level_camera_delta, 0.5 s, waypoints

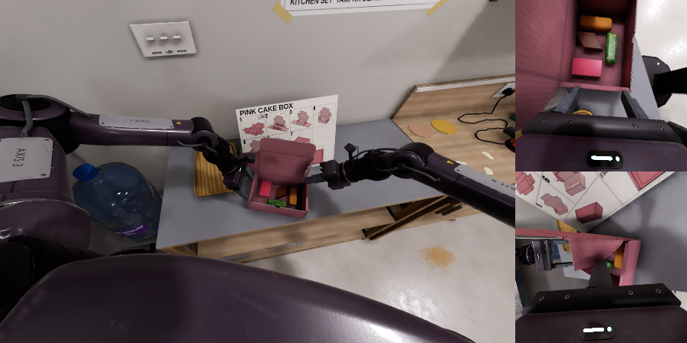R 182 520 332, -67 71 23, 73 68 1, 0. L -36 578 339, 43 90 -8, -18 0 -98, 77. Base. Head 13 54. Camera 656, 0 81 58, 100 0 0

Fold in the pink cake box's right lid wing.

R531497495487470482500 L499507500501500501501 B500500500
